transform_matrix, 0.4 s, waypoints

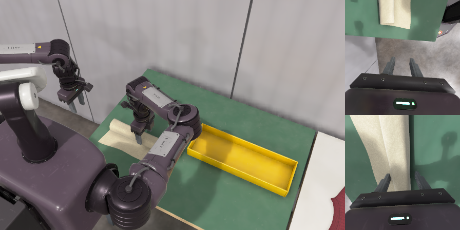R 495 27 37, -1 -1 -100, 100 0 -1, 68. L 416 286 161, 0 -1 -100, -100 0 0, 40. Base. Camera -167 -465 1162, 56 30 -77, 48 -88 0
right matrix: 0.002 1.000 -0.006 0.495 1.000 -0.002 -0.005 0.027 -0.005 -0.006 -1.000 0.037; gripper: 0.068
left matrix: -0.002 -1.000 0.005 0.416 -1.000 0.002 -0.005 0.286 0.005 -0.005 -1.000 0.161; gripper: 0.040
base: 0.000 0.000 0.000

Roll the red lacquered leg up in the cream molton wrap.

right matrix: 0.002 1.000 0.001 0.495 1.000 -0.002 -0.002 0.027 -0.002 0.001 -1.000 0.036; gripper: 0.025
left matrix: -0.002 -1.000 0.005 0.416 -1.000 0.002 -0.005 0.286 0.005 -0.005 -1.000 0.162
